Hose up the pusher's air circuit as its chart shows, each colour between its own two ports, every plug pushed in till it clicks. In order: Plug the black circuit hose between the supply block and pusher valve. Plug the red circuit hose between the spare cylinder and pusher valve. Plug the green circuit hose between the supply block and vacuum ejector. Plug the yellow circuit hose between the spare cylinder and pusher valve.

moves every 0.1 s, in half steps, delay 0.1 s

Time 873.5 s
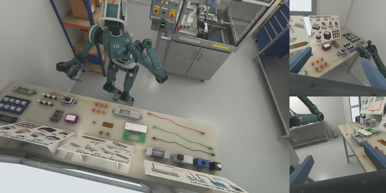C559 R395728428596507472472500404110e356761507 L474671426419530450447498585110e557712425

hold
R500496500 L500496500
R500484500e500484500 L500484500e500484500
R500468500e500468500 L500468500e498470498
R500456500e500456500 L500456500e502456502
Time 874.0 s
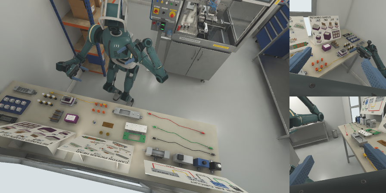C559 R395725428596507472472500404110e356757507 L474667426419530450447498585110e557709425

R500448500e498454498 L500448500e508444508
R500448500e498454498 L500448500e508444506
R500456500e500458500 L500456502e500456500
R500460500e500458500 L500458500e498460498
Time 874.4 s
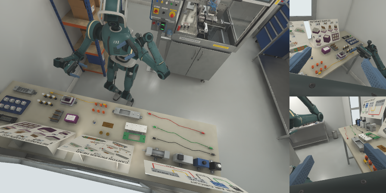C559 R395714428596507472472499404110e356747507 L474657426419530450447498585110e558698426

R500460500e500458500 L500458500e500460500
R500460500e500460500 L500460500e500460500
R500460500e500460500 L500462500e498462498
R500464500e500462502 L500464500e496464498
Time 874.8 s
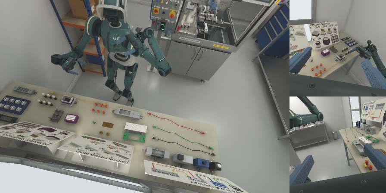C559 R395705428596507472472500404110e356738507 L474648426419530450447498585110e558689426

R500470500e502464504 L500470500e492472494
R500484500e504476504 L500484500e490486492
hold
hold
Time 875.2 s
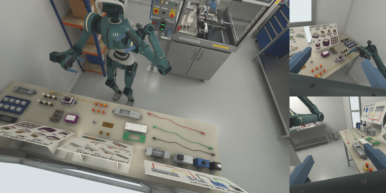C559 R395701428596507472472500404110e356733508 L474644426419530450447498585110e556685425

hold
hold
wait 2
B500502500
B501504501
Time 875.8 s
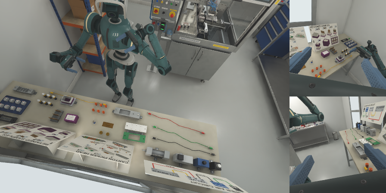C559 R395701428596507472472500404110e357733507 L474644426419530450447498585110e557685425

B501506502
B501508502
B501509502
B501511502
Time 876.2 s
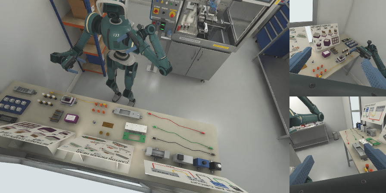C559 R399701426596507473473500404110e359733505 L477644424419530450447498585110e560685423

B501513502
R500500500 B502515503
B502516504
B502518504
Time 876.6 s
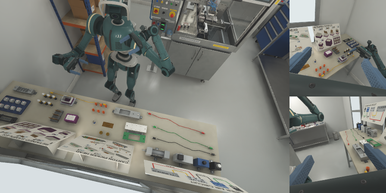C559 R405701422596507474474500404110e365733501 L483644421419530449446498584110e566685421

B502519504
B503521504
B503522505
B503524505
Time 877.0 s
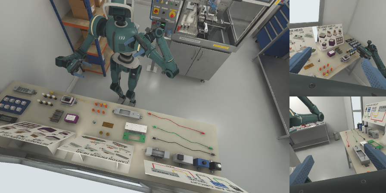C559 R412701417596507475475500403110e372733494 L491644417420530448445498584110e575685417

B503526506
B503527506
B504528506
B504529506
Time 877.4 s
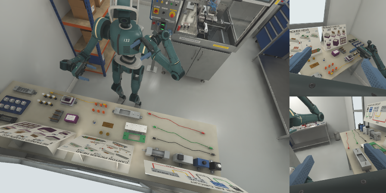C559 R424701410597507476476500403110e382733486 L502644411421530447444498583110e586685413

B504531507
B504533507
B504533507
B504534507
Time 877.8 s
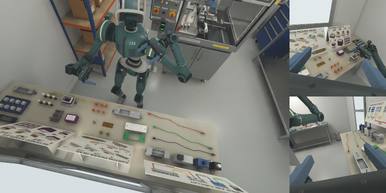C559 R437701401597507478478500402110e394733477 L515644404422530445442498582110e600685407

B504536508
L500500500 B504537508
B504537508
B505538508
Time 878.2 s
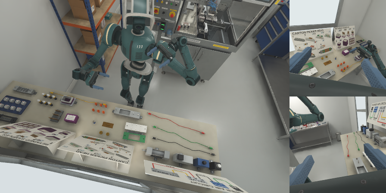C559 R453701392598507481481500402110e409733467 L531644397423530443440498580110e616685402

B505538508
B504538508
B504539509
B505541509
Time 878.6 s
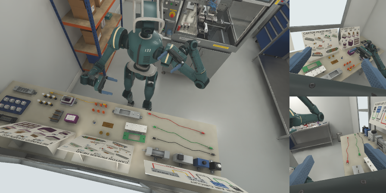C559 R472701382598507483483500401110e424733456 L550644389425530441438498578110e632685397

B505541509
B505541509
B505541509
B505541508
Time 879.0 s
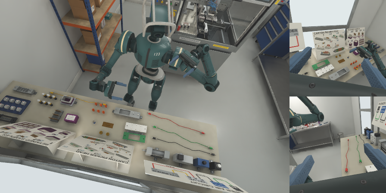C559 R488701373599507486486500401110e441733445 L566644382426530439436498577110e651685391

B505541508
B505541509
B505541509
B505541509
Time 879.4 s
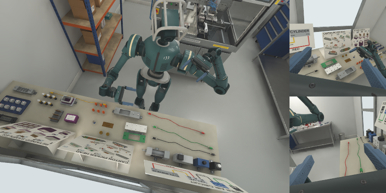C559 R507701364599507488488500401110e457733434 L585644375428530437434498575110e669685386

B505540509
B504540509
B504540508
B505539508
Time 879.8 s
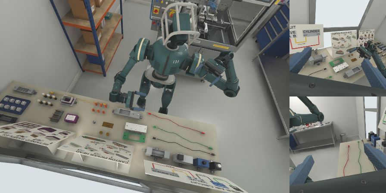C559 R526701355599507491491500400110e474733425 L603644368430530436432498573110e687685382

B505539508
B505538508
B504538508
B504537508
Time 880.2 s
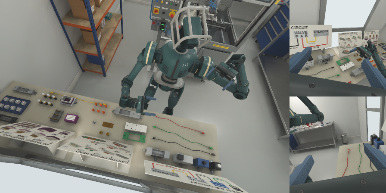C559 R544701348600507493493500400110e491733416 L621644363431530434430498572110e704685379

B504536508
B504535508
B504533508
B504533507
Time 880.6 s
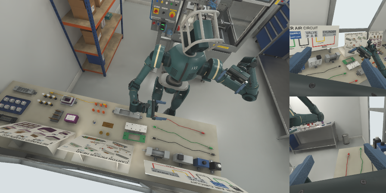C559 R561701341600507496496500400110e506733408 L637644358433530432429498570110e720685376

B504532507
B504531506
B504529506
B503527506
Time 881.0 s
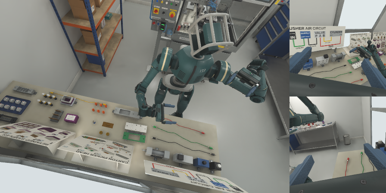C559 R576701336600507498498500400110e519733401 L652644354434530431427498569110e734685373

B503526506
B503525505
B503524505
B503523505
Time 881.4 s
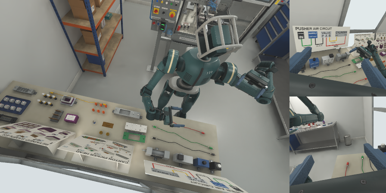C559 R588701331600507499499500400110e530733396 L664644351435530430426498567110e745685372

B503520505
B502519504
B502517504
B502516503
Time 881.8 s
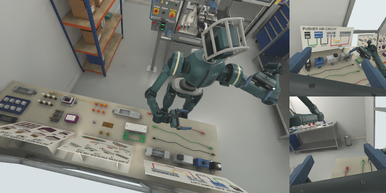C559 R598701328600507501501500400110e539733392 L673644348436530429425498566110e754685371

B502514503
B501512502
B501510502
B501508502
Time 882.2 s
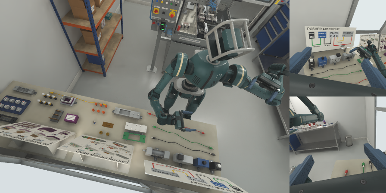C559 R604701326600507502502500400110e544733390 L680644347437530428425498566110e760685370

B501507502
B501505501
B500503501
hold
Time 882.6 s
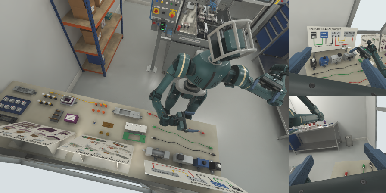C559 R607701325600507502502500400110e546733389 L683644346437530428424498565110e762685370

hold
hold
hold
hold
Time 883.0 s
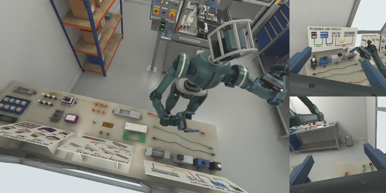C559 R607701325600507502502500400110e546733389 L683644347437530428424498565110e762685370

hold
E493504
E471519
E441538
E417553
E412556
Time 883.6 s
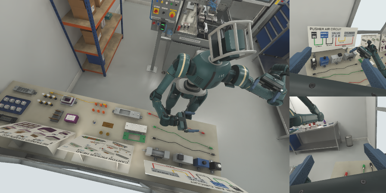C559 R607701325600507502502500400110e546733389 L683644347437530428424498565110e762685370

E430545
hold
hold
hold
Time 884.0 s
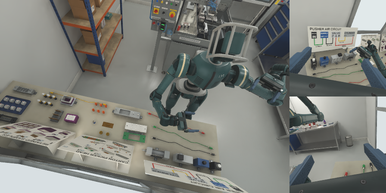C559 R607701325600507502502500400110e546733389 L683644347437530428424498565110e762685370

hold
hold
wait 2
R499494494510504490460 L488502500511510506460
R498488488520506478460 L475504498522520510460
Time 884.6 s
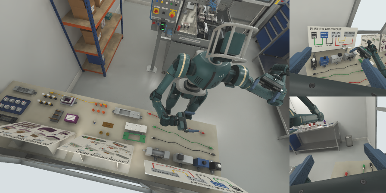C559 R607701325600506502502500400109e547734389 L682644347437530429425497566110e762686370

R495482483530508466460 L465504496532530517460
R494476479537512457460 L457504498539536521460
R491476473542514452460 L451504499545542524460
R489476472543512449460 L451502497547542526460
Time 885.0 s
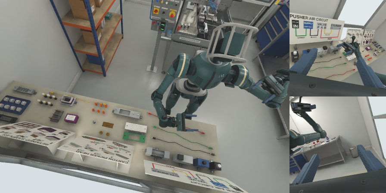C559 R606697321598480493498525403073e553739394 L674645346418535455444470577077e757690363

R484476466547510447460 L450500495550542529460e449548455
R481478465547508449467 L450498493553540531464e443554458
R481482461547508449500 L451496489553536531500e442556464
R478484459549508448500 L453496486553534533500e440558472
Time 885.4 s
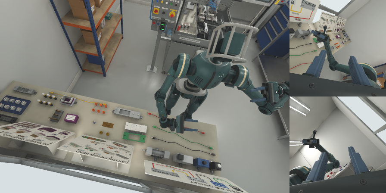C559 R603692313583451473507557418037e562745399 L663645345403525496479432570041e745701354

R476488456549506448500 L456494482553530533500e439562481
R475492454550506450500 L457494475555526535500
R474500448550506452500 L458494469558522536500
R476502446550508452500 L457494463560520538500
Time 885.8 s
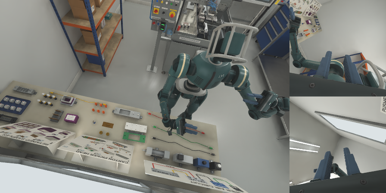C559 R598690303560439448529577443027e568748403 L653643341402495522513408537028e732714351

R475510444551510456500 L459496457560514538500
R475518444552512460500 L460500450559510536500
R478524445549516469500 L461506444559506536500
R478530449545518479500 L462510440561502535500
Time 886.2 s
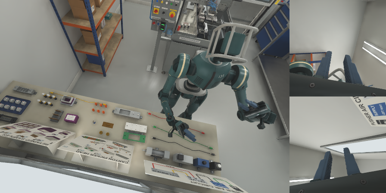C559 R593692291536449422551581471027e563747403 L644642331411459521541409492028e719728355

R478538457541520492500 L463518434561496533500e442556539
R475546462543522500500 L464526427563490533500e445550543
R470560469546522508500 L465536423563486531500e455542543
R465570476553522513500 L467546421562482527500e468532538
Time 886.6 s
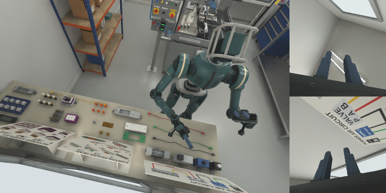C559 R588701282521475406552584489027e539732396 L636647316426434492563435457028e707739364

R463574485555518514500 L469560420559476522500e491518526
R462572495558516518500 L474570424555472514500e521500504
R462574505562516519500 L476584425550468505500e555476478
R462576513565516521500 L481592430544464496500e562460460
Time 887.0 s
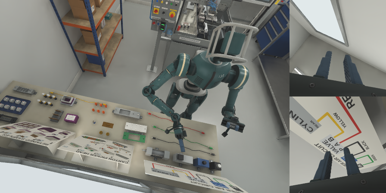C559 R580717279508517402542589519027e527715389 L630660299441435451579467448028e709739365

R460576524565512523500 L485610430545462479500e555452455
R459574532568512524500 L488622433545462467500e539450456
R461570540568510524500 L491622443543466456500e528450456
R462570546568508524500 L497620450541472448500e518448454
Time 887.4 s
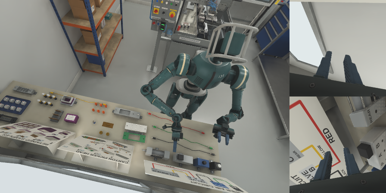C559 R571733285492561421531577556027e526706383 L626684285450466420586468461028e718730356

R463566552568508524500 L505612460540478444500e514448457
R463560556568508524500 L509606470540484442500
R463554562568508524500 L514600475539488438500
R463550564567506522500 L517592483537492438500
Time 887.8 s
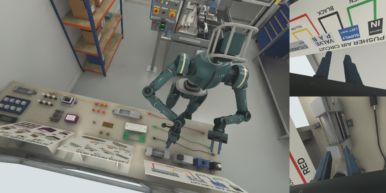C559 R563746296474588460523546586027e530702375 L627708277459511409573444460028e719719348

R467540561560506517500 L523586490537496438500
R472530556552506515500 L526582495537500438500
R480522544541504513500 L531576500540504440500e484454468
R485516531530504509500 L534570506540506442500
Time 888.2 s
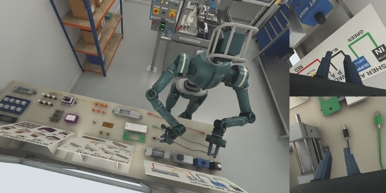C559 R556754309461592500522509597027e535702370 L632727275476550417543429444028e717710341

R491508516517502505500 L539566511542508441500
R497502505 L542564517544510443500
L546558520545510447500
L551554521547512447500
